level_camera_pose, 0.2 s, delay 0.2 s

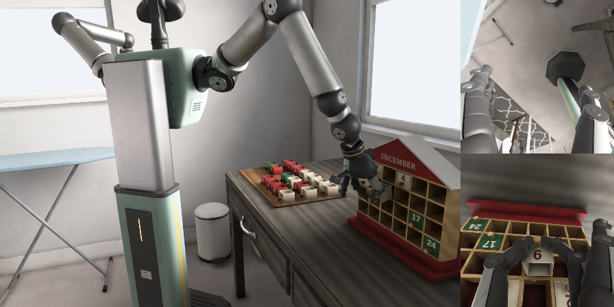R 383 363 853, 38 92 13, -41 4 91, 7, tips 0 -13 145, 23 87 142, 0 12 146, -23 78 145. L -519 106 1679, 0 100 0, 91 0 -41, 126, tips 0 76 145, 23 -74 147, 0 -74 147, -23 -74 147. Base. Camera 1303, -1 24 97, 100 5 0
R596591463538592513459504591007t500500500i500500500m500500500r500500500 L370526670500600500591500459126t500500500i500500500m500500500r500500500 B500500500

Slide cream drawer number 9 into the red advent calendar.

R598592463536592511460505592000t500510496m500485493
